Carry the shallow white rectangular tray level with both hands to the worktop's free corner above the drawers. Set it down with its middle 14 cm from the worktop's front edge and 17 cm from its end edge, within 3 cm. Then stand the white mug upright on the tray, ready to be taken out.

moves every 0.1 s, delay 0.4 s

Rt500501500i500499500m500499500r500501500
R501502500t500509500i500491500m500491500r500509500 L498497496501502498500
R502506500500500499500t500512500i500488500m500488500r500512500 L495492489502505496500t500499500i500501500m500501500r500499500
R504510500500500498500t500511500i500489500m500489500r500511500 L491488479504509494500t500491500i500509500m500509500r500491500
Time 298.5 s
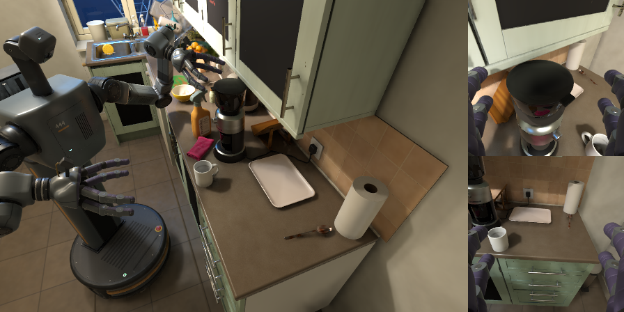C542 R424643371589530533538489408151t522413676i522587676m478587676r478413676e275677330 L479619500588533467466497406151t522588676i522412676m478412676r478588676e398687574

R506514500500501497500t500508499i500490499m500490499r500510499 L487486469505513491500t500488500i500512500m500512500r500488500
R508516499501501497500t500505500i500489500m500489500r500511500 L483488461505517490500t500489500i500511500m500511500r500489500
R510518500501501497500t500505500i500489500m500489500r500511500 L481493456505520490500t500492500i500511500m500511500r500489500
R511518501501501496500t500506500i500488500m500488500r500512500 L480500454503521491500t500495500i500511500m500511500r500489500
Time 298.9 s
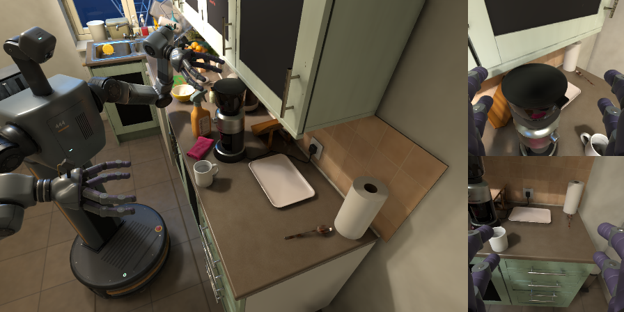C542 R424645371590530533538489408135t522423676i522577676m478577676r478423676e275677331 L478617496588530463461501408151t522587676i522413676m478413676r478587676e398686574

R512518501500501496500t500508500i500489500m500489500r500511500 L479506453501521493500t500495500i500511500m500511500r500489500
R512518501500501496500t500508500i500489500m500489500r500511500 L478511454499522495500t500494500i500511500m500511500r500489500
R512517501501501496500t500508500i500488500m500488500r500512500 L477514456496522496500t500493500i500511500m500511500r500489500
R513516502501502496500t500509500i500488500m500488500r500512500 L476517457493522498500t500492500i500511500m500511500r500489500e490535476
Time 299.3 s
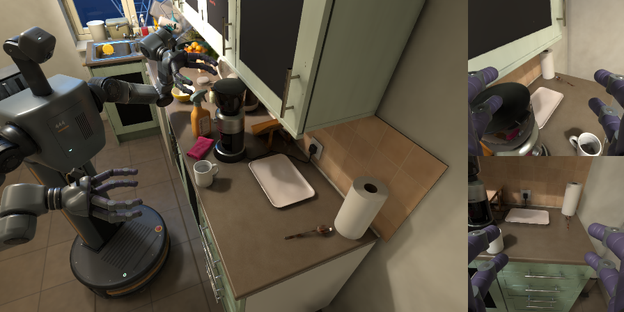C542 R429653371592524532536488407112t522431676i522563676m478563676r478437676e274682334 L469612475577521440437516424123t522572676i522430676m478430676r478570676e401686573

R515516502501502495500t500509500i500488500m500488500r500512500 L475518458490522500500t500492500i500512500m500512500r500489500e486540473
R515515502501501495500t500509500i500488500m500488500r500512500e506504499 L474519460485521502500t500491500i500512500m500512500r500488500
R515514502501501496500t500509500i500488500m500488500r500512500e508504498 L473519461480521505500t500491500i500512500m500512500r500488500
R516513503501502496500t500512500i500488500m500488500r500512500 L474516465476519509500t500491500i500512500m500512500r500488500
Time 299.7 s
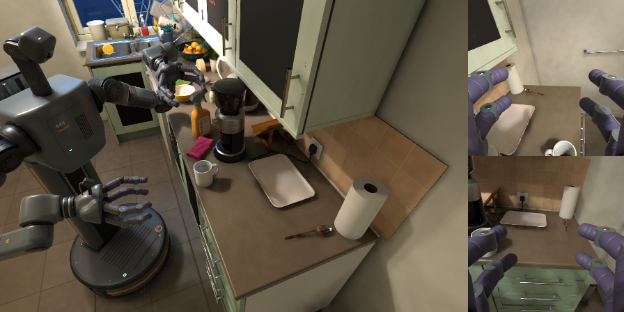C542 R435660372594518530533486407088t522442676i522549676m478549676r478451676e275684335 L458618455555513418417517447101t522564676i522443676m478443676r478556676e399696567

R517512503501502495500t500512500i500488500m500488500r500512500 L478514471474516513500t500491500i500512500m500512500r500488500
R517511504501501496500t500512500i500488500m500488500r500512500 L482512475474514515500t500489500i500512500m500512500r500488500
R517511504501501496500t500512500i500494500m500494500r500506500 L486509478475513517500t500488500i500512500m500512500r500488500
R517510504501502496500t500512500i500495500m500495500r500505500 L488507480476513518500t500488500i500512500m500512500r500487500
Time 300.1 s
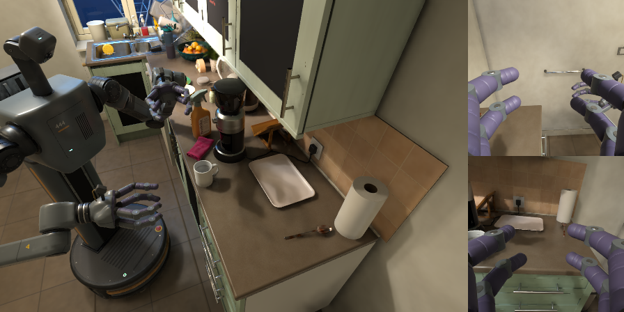C542 R441666372595512529531486406065t522452676i522537676m478537676r478463676e277686334 L446624439531495405405503469079t522554676i522456676m478456676r478544676e390710556

R518510505501502497500t500505500 L489506481477513519500t500488500i500506500m500506500r500494500
R518509505501501497500t500505498i500489497m500489497r500511497 L490503482478514520500t500487500i500505500m500505500r500495500
R518508505501501497500t500504500i500499500m500499500r500501500 L490501483479516519500i500501500m500501500r500499500
R519507505501501497500t500506499i500494498m500494498r500506498 L491499486479518518500t500495498i500511497m500511497r500489497
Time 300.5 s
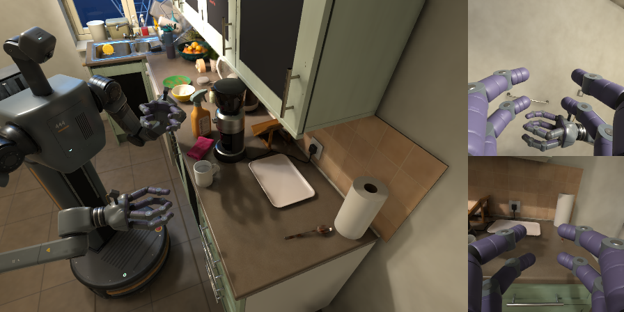C542 R450671374596505526527485405036t522470676i522525676m478525676r478475676e285693336 L438628428516460410405468498048t522539676i522472676m478472676r478529676e364727530

R519507505501501498500t500510498i500489496m500489496r500511496 L491497489480519517500t500496500i500501500m500501500r500498500
R519507506502501498500t500501500i500501500m500501500r500499500 L493496492481521516500t500493498i500509497m500509497r500492497
R519506506502502498500i500507502m500507502r500493502 L495496496482522516500t500488497i500513495m500513495r500487495e494498484
R519507506t500496502 L498497501482523515500t500499500i500499500m500500501r500501500e500499494
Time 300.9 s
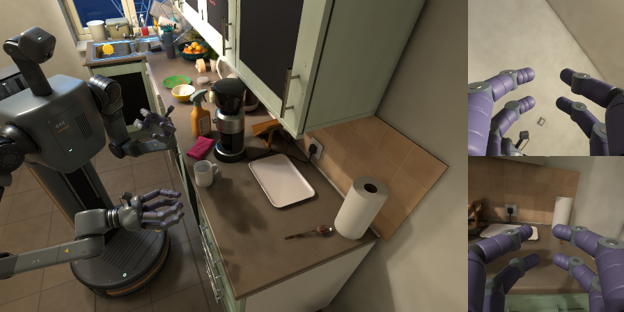C542 R458674376597500525525485404024t522476675i522519675m478519675r478481675e294700338 L433628421511436424422447534030t522526676i522477676m478477676r478523676e347729511

R519506507501501499500 L500498505483524514500t500504502i500492503m500492503r500508503e505501500
R520505506501501499500 L503499507484524515500i500489504r500511504e504501498
R520506506501501500500 L505499508485524515500m500494501e500500493
R519504506502501500500 L506499508485525515500e500499494
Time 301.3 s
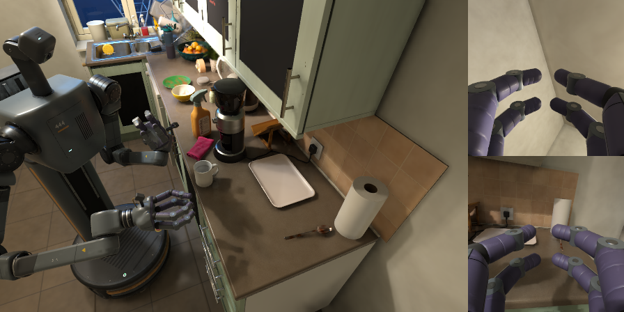C542 R467677379597497523522487403024t522477675i522521675m478521675r478479675e302706343 L431625420506419442454446570010t522517674i522488672m478488672r478512672e343728502

R519504507502501500500 L507500508486526515500e506501503
R519505507501501500500 L508501508486526515500e505501504
R519505506501501500500 L508501507486525514500
R519504506502501501500 L507501505486525514500
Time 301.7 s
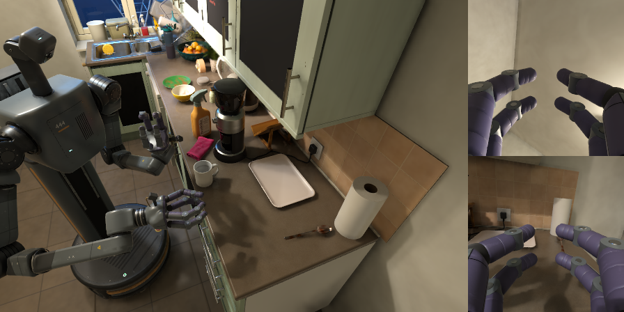C542 R476679381598495521521489403027t522477676i522523676m478523676r478477676e311711348 L433625424508409460497460591027t522523676i522477676m478477676r478523676e344729501

R519504506502501501500 L507500503486526514500e496499495
R519504506502501501500 L509501504485525514500e503501502
R520504507 L510502505484525514500e502501501
R520504507501501502500 L511502505483525513500e499499496
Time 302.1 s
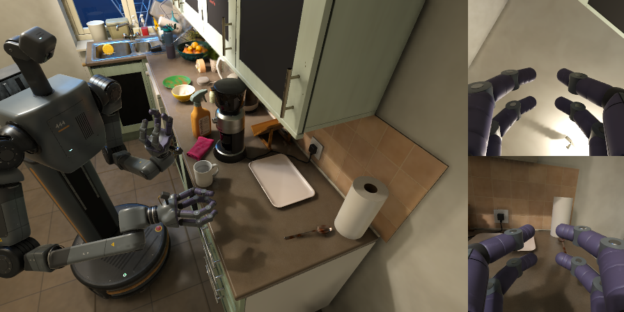C542 R483681384598495520519491402027t522477676i522523676m478523676r478477676e317714352 L436625427514405474535480592027t522523676i522477676m478477676r478523676e346729501

R519504506502501502500 L512502505482524512500e502499497
R518504507502501502500 L514504506481523512500e504500497
R519504507501501503500 L517506507480522513500e505501498
R520503507502500503500 L521508508479521513500e509501499
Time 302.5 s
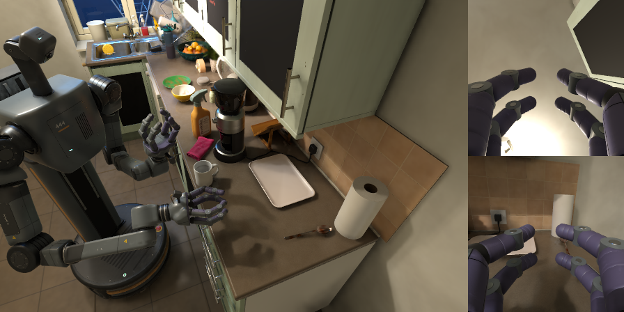C542 R494683387598496519518494402027t522477676i522523676m478523676r478477676e328717360 L442626430529405490572515568027t522523676i522477676m478477676r478523676e346729500

R520504507502500503500 L524509508478520512500e507500495
R519504507502501503500 L527511509477519512500e507499492
R519504507502501503500 L530514510476518513500e507500492
R519503507501501503500 L532517512475517513500e513501495
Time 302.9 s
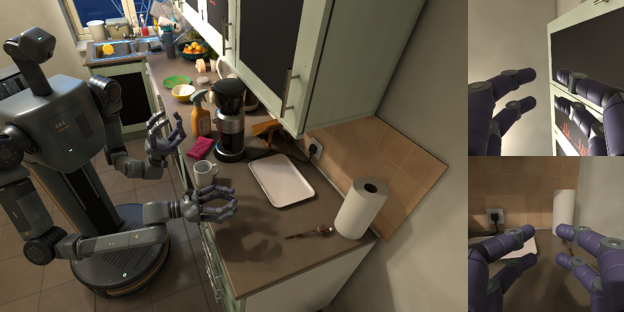C542 R501685389598499518518497402027t522477676i522523676m478523676r478477676e334718365 L448628433543410504583542536027t522523676i522477676m478477676r478523676e348729499

R519504507501500504500 L535519512474516513500e516500497
R519504507502500504500 L538521511474515513500e517499496
R519504507502500504500 L540523511473515513500e515499493
R519505507502501504500 L542524511473514513500e516499492
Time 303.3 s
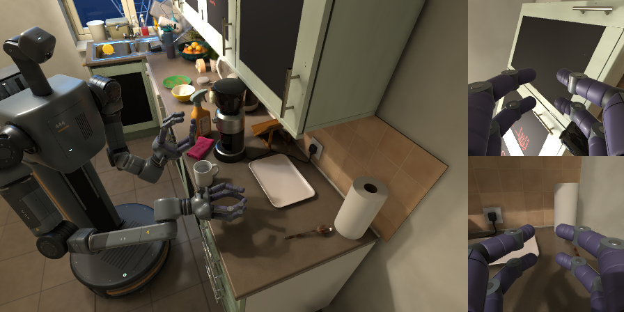C542 R510687392599502517517500401027t522477676i522523676m478523676r478477676e343718371 L462634437562424519578562493027t522523676i522477676m478477676r478523676e352729497

R519504507502501504500 L543523512473513513500e514497488
R518504507502500504500 L542522512474511512500e517497491
R516504506502500504500 L539521510477509510500e519496493
R513503505501500503500 L532517508482506507500e520497500
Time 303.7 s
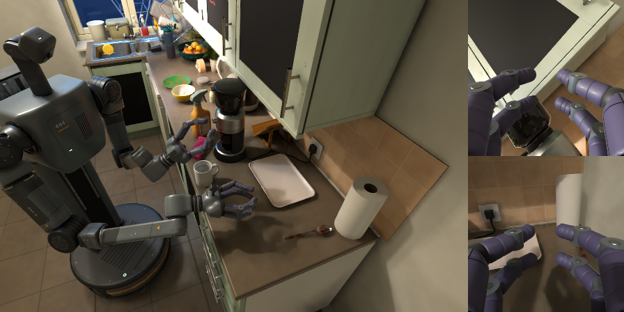C542 R518689395598507517517504402027t522477676i522523676m478523676r478477676e351716375 L479645442580448529559563450027t522523676i522477676m478477676r478523676e360729495

R509501503501500502500 L522511507487504505500e516498502
R505501502 L513506505493502503500e508499500
R501500501500500501500
hold
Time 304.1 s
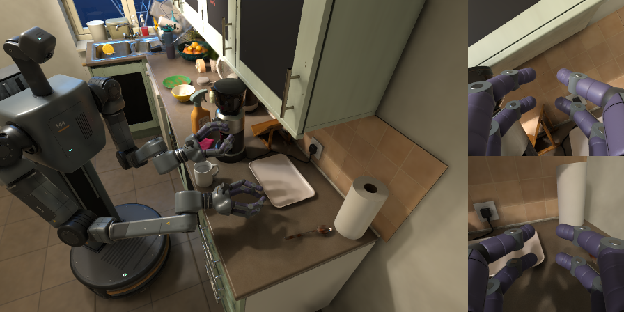C542 R526691398598512517516508402027t522477676i522523676m478523676r478477676e359712380 L497655447591472531541547422027t522523676i522477676m478477676r478523676e368728492

hold
R501500500 L501500501
R503501501 L506502502497500501500
R505501502500500501500 L511505504494501502500
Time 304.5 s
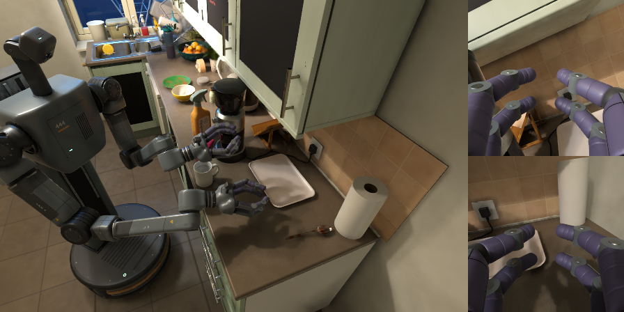C542 R528692399597514517516509402027t522477676i522523676m478523676r478477676e361711381 L502658448593478531537541417027t522523676i522477676m478477676r478523676e373727492

R508502503501500502500 L519510507490501503500
R512502504502500503500 L527514510487501504500e511495491
R515504506502500504500 L532517512485500504500e523495500
R517504506501501505500 L535520516484498505500e525494500
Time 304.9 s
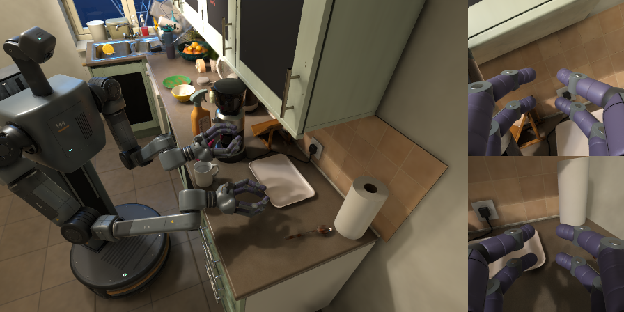C542 R529692399597514517516509402027t522477676i522523676m478523676r478477676e362711381 L504658449593480531537539415027t522523676i522477676m478477676r478523676e373727491

R517506507501500505500 L537523519484497505500
R517504507502500505500 L536524520484496505500
R517505507502500505500 L535526520484494505500
R518505507502500506500 L534528522484493505500
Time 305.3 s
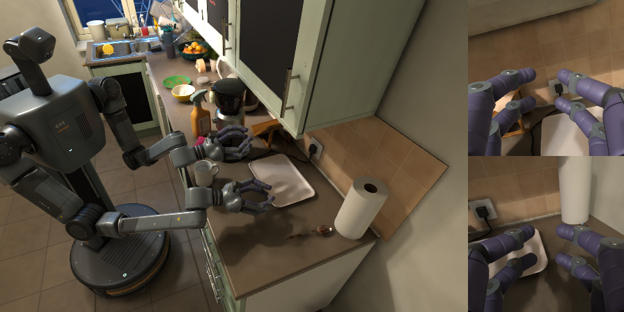C542 R534694401597519518515512402027t522477676i522523676m478523676r478477676e367707382 L516665453594492534535523409027t522523676i522477676m478477676r478523676e379725489

R519506507502500506500 L533529523485493505500
R519505507502500506500 L531530524486492504500
R517506507503500506500 L530530525487491503500
R517506507503500506500 L529530525488491503500
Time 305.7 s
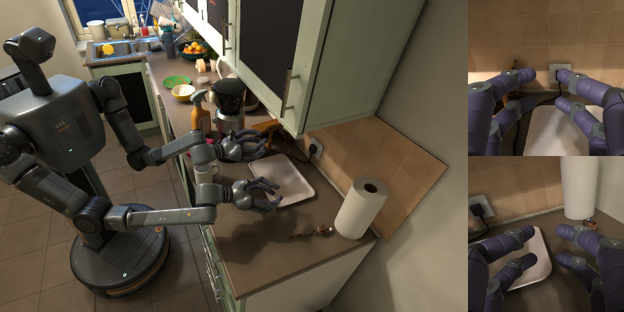C542 R542696404595526518514516402027t522477676i522523676m478523676r478477676e374701385 L532677462591508542542503409027t522523676i522477676m478477676r478523676e387721483

R516506507502500506500e518471503 L526528523489491502500
R513505506501500505500 L522525521491492501500
R509505503 L516518517494495500500
R506503502 L510511511496497500500
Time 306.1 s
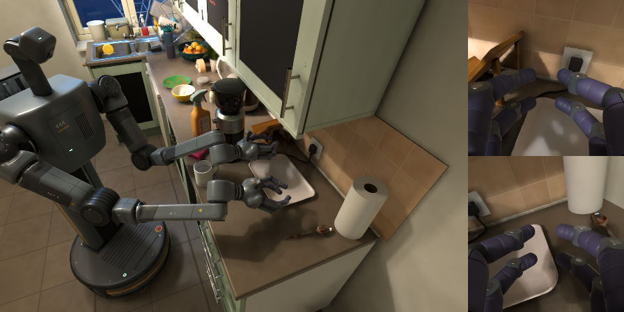C542 R551700407592534520513522403027t522477676i522523676m478523676r478477676e385688389 L548693475583524551555486418027t522523676i522477676m478477676r478523676e398713478

R502501502 L504505505
L501500501499500500500
hold
hold
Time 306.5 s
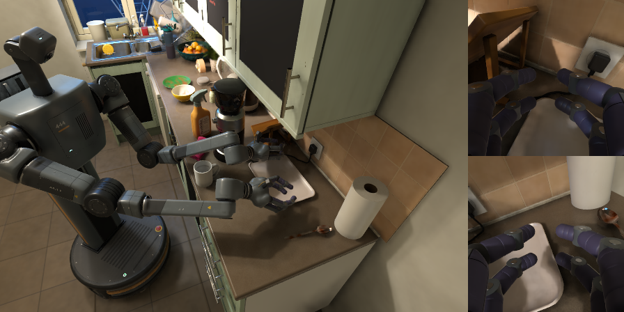C542 R556702409590538521512524404027t522477676i522523676m478523676r478477676e390679390 L555702482578530556562478425027t522523676i522477676m478477676r478523676e404710477

R502507498 L500506503499500501500
R504514496 L501513506498500502500e501502505
R504518497 L501519506498500502500e500502506
R503519499 L501520504499500502500e499502504
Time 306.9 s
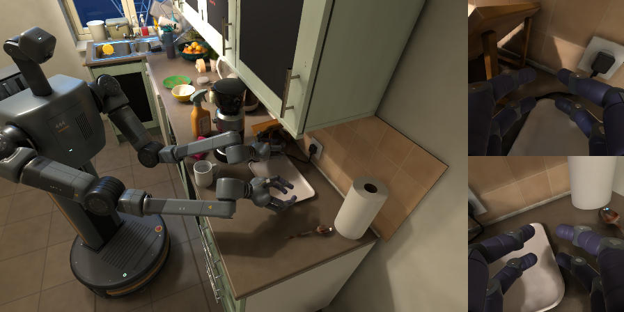C542 R556702410590538520512524404027t522477676i522523676m478523676r478477676e390679391 L556702483577531555562477425027t522523676i522477676m478477676r478523676e405709477

R501516500 L500516501
R499511499500501500500 L500510500
R499505500
R500502500
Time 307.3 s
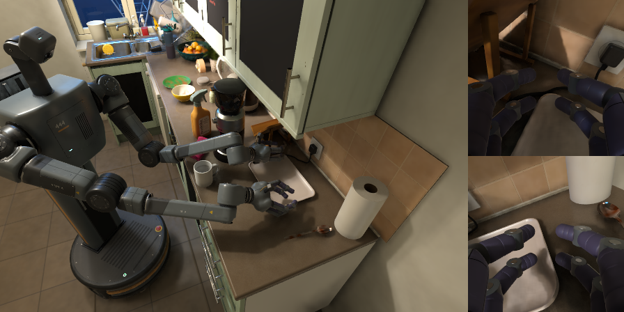C542 R558709409590538521512524404027t522477676i522523676m478523676r478477676e392676393 L556709485576534555563477426027t522523676i522477676m478477676r478523676e404710479

L500501500
Rt500505500i500496500m500496500r500504500 L500501500t500495500i500504500m500504500r500495500
Ri500495500r500505500 Lt500494500i500505500
Rt500505500m500495500 Lt500494500i500505500m500504500r500495500
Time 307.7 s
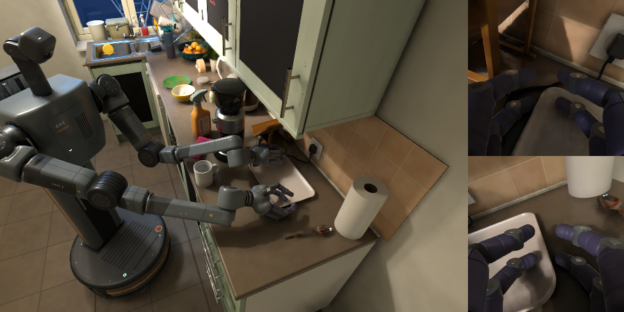C542 R558712408590538520511524404027t522477676i522523676m478522676r478477676e392675394 L556712485576534555563478426027t522523676i522477676m478477676r478523676e404710480

Rt500505500i500495500m500495500r500505500 Lt500494500i500505500m500505500r500494500
Rt500505500i500495500m500495500r500505500 Lt500494500i500505500r500495500
Rt500505500i500495500m500495500r500505500 Lt500494500i500505500m500505500r500494500
Rt500505500i500495500m500495500r500505500 Lt500494500i500505500m500499500r500494500
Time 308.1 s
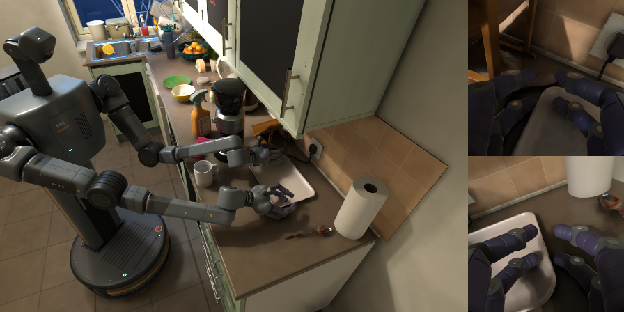C542 R558712408590538520511524404019t522481676i522519676m478519676r478481676e392675394 L556712485576534555563478426019t522519676i522481676m478480676r478519676e404711480

Rt500505500i500495500m500495500r500505500 Lt500494500i500505500m500499500r500494500
Rt500505500i500495500m500495500r500505500 Lt500495500i500505500r500494500
Rt500505500i500495500m500500499r500505500 Li500506500r500495500
Rt500501499i500499499m500498499r500502499 Lt500498499i500503499m500503499r500497499
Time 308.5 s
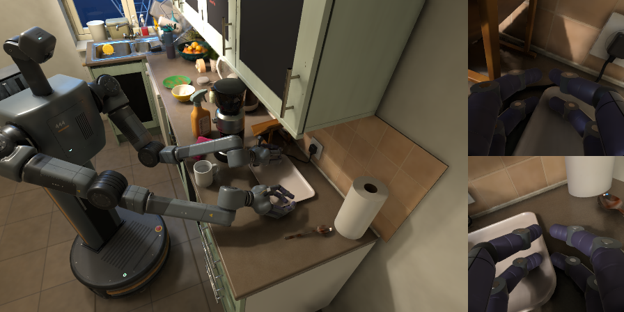C542 R558712408590538520511524404008t522487676i522514676m478514676r478486676e392675394 L556712485576535555563478426006t522511676i522486676m478484676r478513676e404711480

Rt500504497i500493496m500491496r500508496 Lt500492496i500511495m500512496r500490495
Rt500505497i500491496m500489496r500509496 Lt500496498i500504497m500505498r500497497
Rt500511495i500484493m500482492r500516492
Rt500505498i500492497m500490496r500509496 Lr500498499
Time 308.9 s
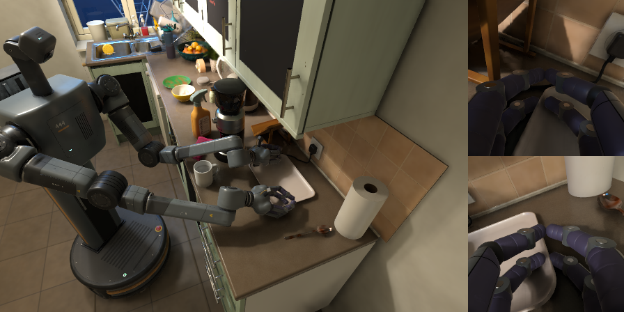C542 R558712408590538520511524404000t522492676i522509676m478513676r478490676e392675394 L556712485576534555563478426000t522507676i522491677m478483676r478507676e404711480

Rt500501499i500498499m500495498r500503498
Rt500500499i500499499r500503499 Lt500498498i500504498
R500498500
Lt500498499
Li500503499
Rt500502500
Lt500498499
hold
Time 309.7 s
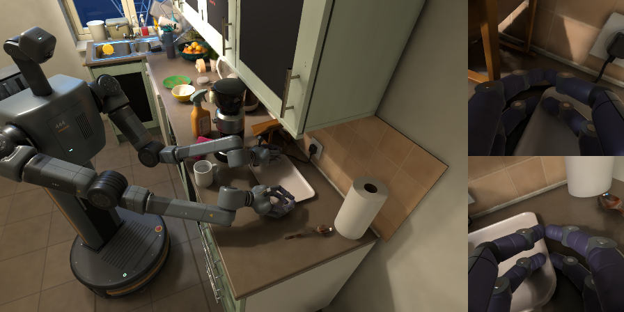C542 R558712408590538520511524404000t522492675i522508675m478511676r478491676e392675394 L556712485576534555563478426000t522507675i522491675m478484675r478506675e404711480

R500496500 L499497500
R500492500t500502499i500497499 L499492500
R499487500 L500486500
R499482500 L500482500m500504499
R499483500 L499482500
R499486500 L499485500
R499492500 L500491500
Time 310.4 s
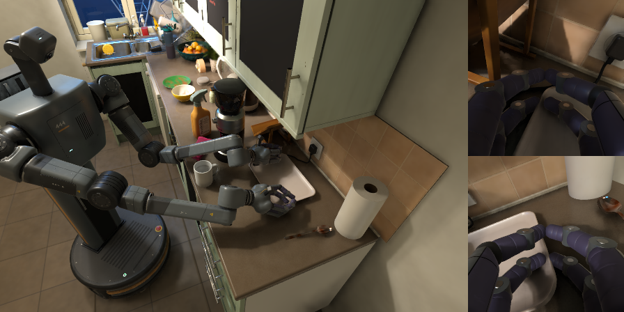C542 R558710408590538520511524404000t522492675i522509675m478511676r478491676e392675393 L556710485576535555563478426000t522507675i522490676m478484675r478506675e404711479

R500496500
hold
hold
hold
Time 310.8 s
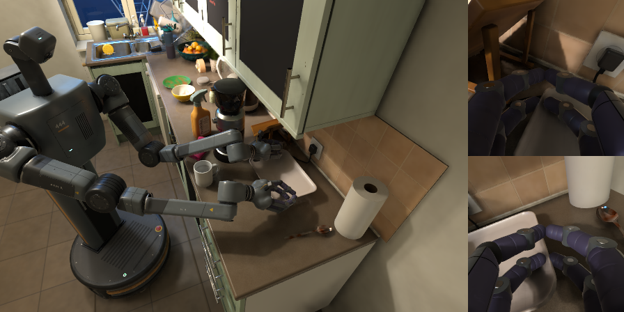C542 R558704408590538520511524404000t522492675i522509675m478511676r478491676e392676391 L556704485576535554563477426000t522507675i522490676m478484676r478506675e405709478

hold
R497495494 L496495494
R494490486 L493490486
R490485476 L490485476
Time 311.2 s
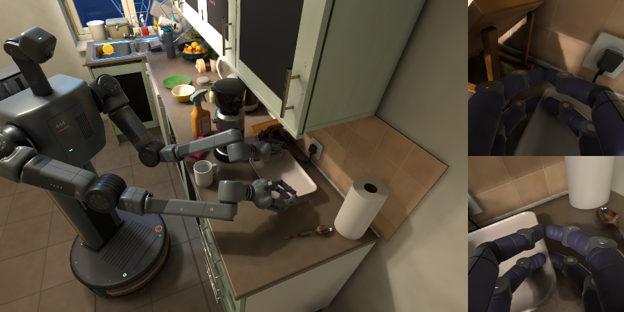C542 R558703408590538520511524404000t522492675i522509675m478511676r478491676e392676391 L556704485576535555563478426000t522507675i522490676m478484676r478506675e405709478

R486482470 L487481470e499496489
R482481463 L482479463e502497497
R479481459e484516477 L479480459e500496494
R476484458e482517477 L476485458e499497494
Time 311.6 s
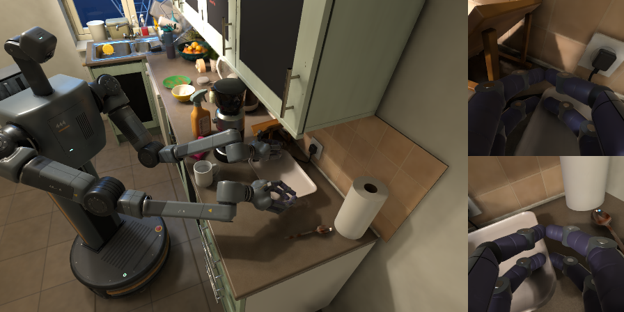C542 R556701404590538520511524404000t522492675i522509675m478511676r478491676e391678389 L555701481576534554563478426000t522507675i522490676m478484676r478506675e405709477

R474490457e481517476 L473490457e498499495
R472498456m500495498e478518477 L471498457e498501498
R471504457e477518479 L471504457e498501498
R472508457e477516480 L471507457e496499494
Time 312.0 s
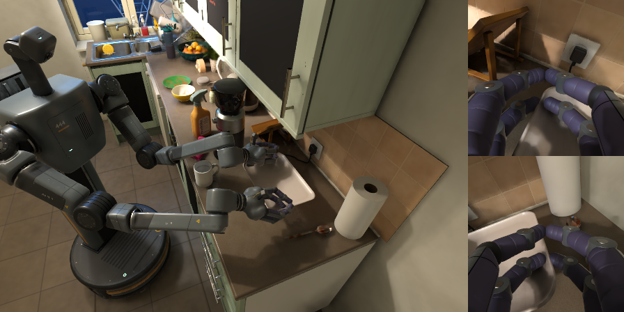C542 R548693388590538520511524403000t522492675i522509675m478511676r478491676e384685379 L547693464576534554563478426000t522507675i522490676m478484676r478506675e404707473

R473507456e479512481 L473507457e500496494
R475506455e481508483 L475507455e502493489
R479506454500499500500e485505484 L478506454e505489487
R483509454e489502487 L482509455e507486486
